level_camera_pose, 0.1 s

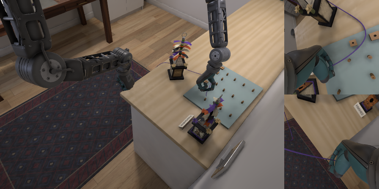R -108 734 639, -54 80 25, 72 60 -35, 0, tips 18 38 106, 19 50 107, 7 45 63, -11 43 55. L 368 762 621, 37 80 -46, 81 -52 -25, 0, tips 17 -39 105, 20 -48 106, 7 -45 63, -10 -43 56. Base. Camera 1612, 1 79 62, 100 -1 0
R473684410446580525572560465000t500500500i500500500m500500500r500500500 L592691405537580454581448475000t500500500i500500500m500500500r500500500 B500500500

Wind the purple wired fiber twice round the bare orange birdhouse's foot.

Rt500509495i502491494 L587691401537580453576445465000t502492496i501507496
